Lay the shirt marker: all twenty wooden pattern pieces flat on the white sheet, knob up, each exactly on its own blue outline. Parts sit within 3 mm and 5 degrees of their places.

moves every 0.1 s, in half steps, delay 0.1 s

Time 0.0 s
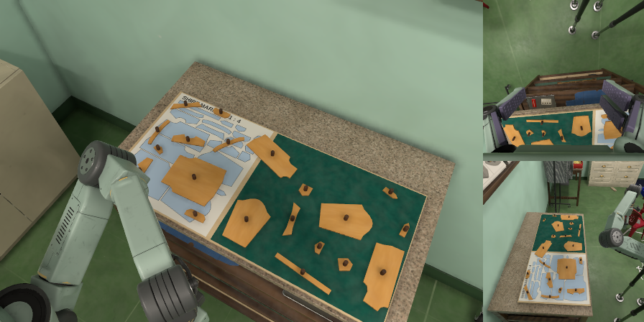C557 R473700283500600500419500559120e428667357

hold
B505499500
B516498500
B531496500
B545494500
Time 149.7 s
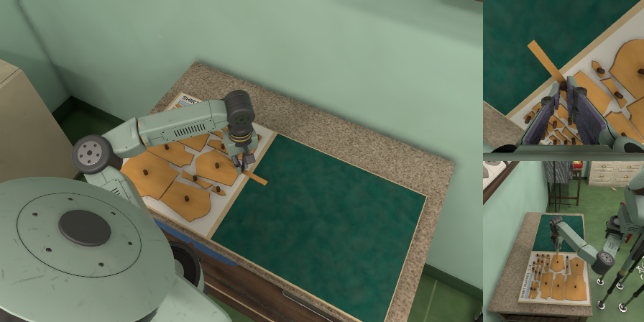C557 R496736405500600499406500466011e411688377

R436500617
R436502617503496501500
R438502616
R437500619503498501500
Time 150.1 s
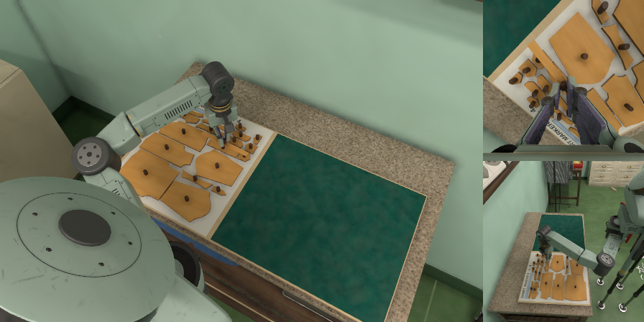C557 R482736430501600499407500463011e411691377

R438502616503496501500
R436504617
R439506611504498503500
R447510600504498503500
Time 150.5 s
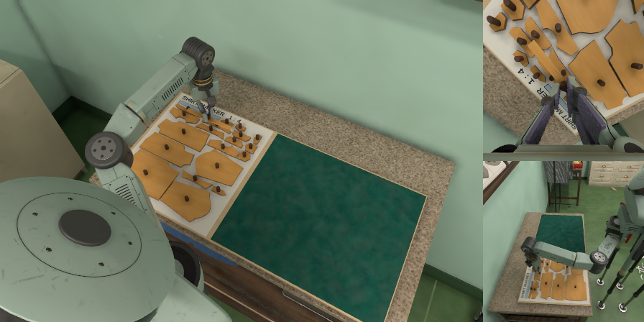C557 R468736455501600498408500461011e419692382

R462514575504498503500
R479514547
R490510525
R498508510
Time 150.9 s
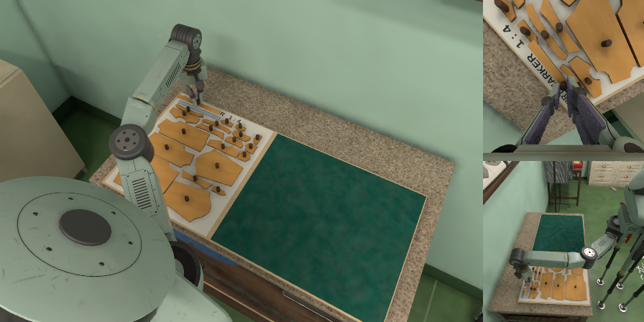C557 R459739472501600499408500460011e431693388

hold
R503502501
hold
hold
R500510500
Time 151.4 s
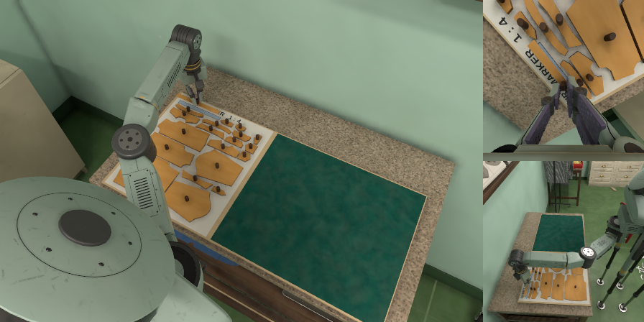C557 R459740473500600500408500460011e431693388

R500522500
R500530500
R501530502
R501524502
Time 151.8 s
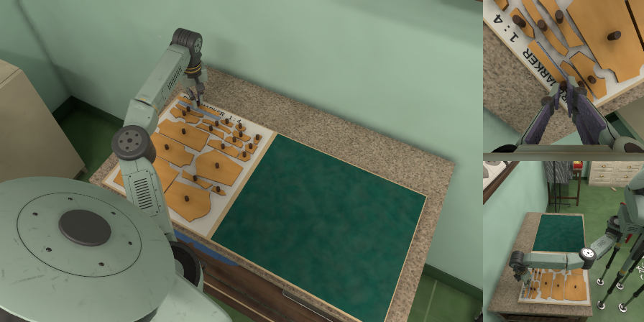C557 R459744473500600500408500460011e431695388

R500516500
R497510499
R497506499500500500515
R500502500500500500510
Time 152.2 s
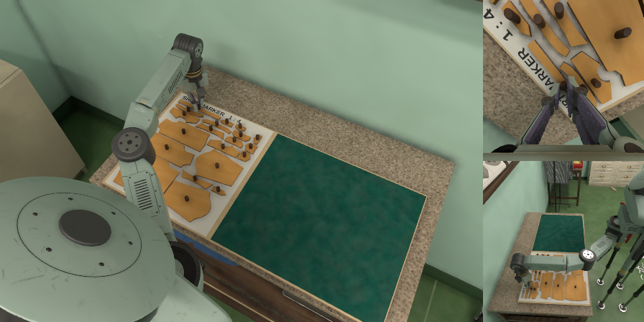C557 R459748473500600500408500460011e430697388

hold
hold
R500498500
R500490500
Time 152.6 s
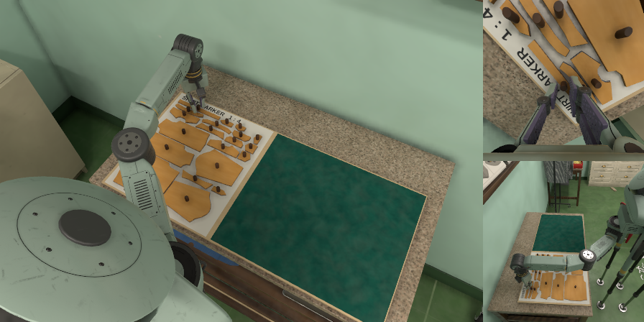C557 R459748473500600500408500460021e430697388

R499478498
R500462491
R503448479500500500540
R508436449500500500540
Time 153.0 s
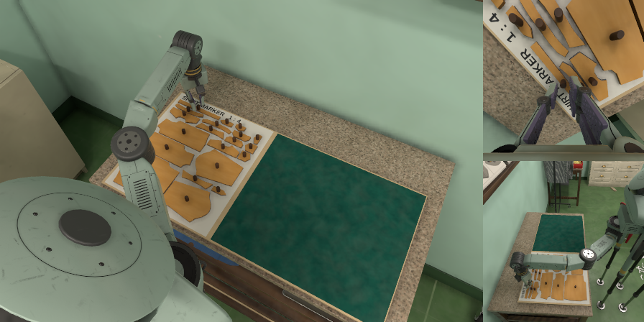C557 R459743472500600500408500460021e430695388

R512430418500500500540
R513426393500500500540
R516426376499500498536
R518434370e435444432
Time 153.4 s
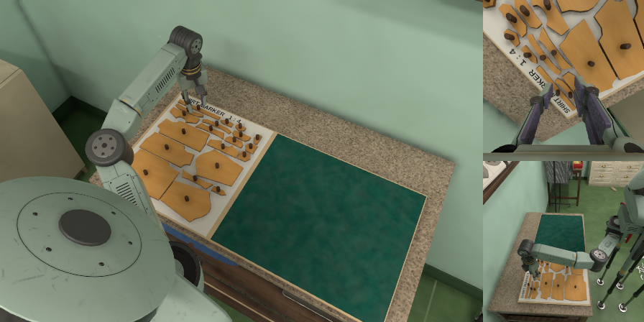C557 R461729456499600501408500460042e416687380

R517444373e446442433
R516456380e455462442
R513472402e467480456
R510488435
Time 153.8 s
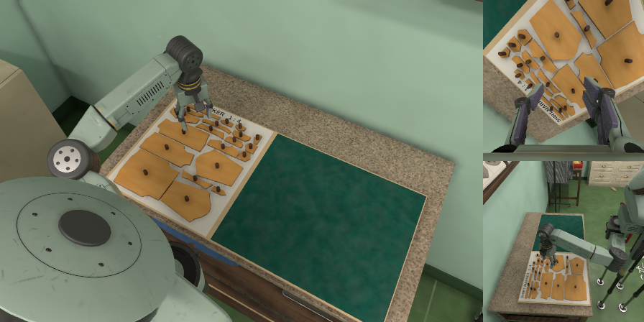C557 R464716429500600502408501460070e403677365

R505496466
R503500487
hold
hold
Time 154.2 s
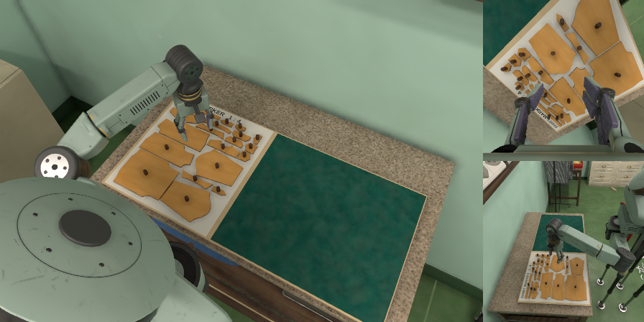C557 R466715420500600501408501460070e400676361

hold
hold
hold
hold
